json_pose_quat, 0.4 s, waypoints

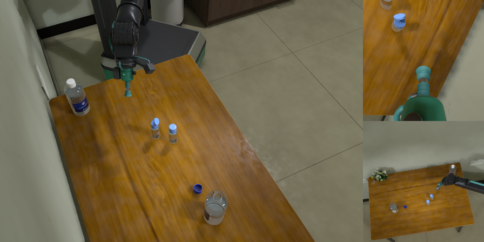R 327 -879 173, 15 -47 -87, -3 -88 47, 40. Camera 730 -1470 1023, -20 54 -82, 94 35 0
{"arm": {"position": [0.327, -0.879, 0.173], "rotation": [0.245, 0.966, 0.002, 0.076], "gripper": 0.040}}

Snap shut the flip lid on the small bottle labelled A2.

{"arm": {"position": [0.420, -0.878, 0.137], "rotation": [0.243, 0.965, 0.000, 0.102]}}
